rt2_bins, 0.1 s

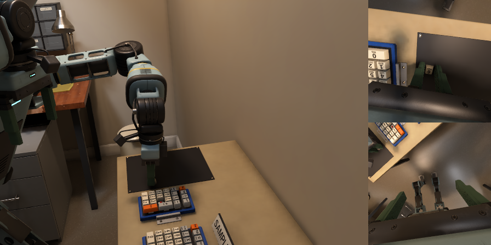R 351 -101 282, 0 0 -100, 0 -100 0, 110. L 501 129 16, -8 -4 -100, -28 96 -1, 23. Base. Camera 802 -652 546, -22 89 -40, 98 21 -6

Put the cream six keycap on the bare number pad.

0 128 128 128 128 128 128 0 128 128 128 128 128 128 223 128 128 128
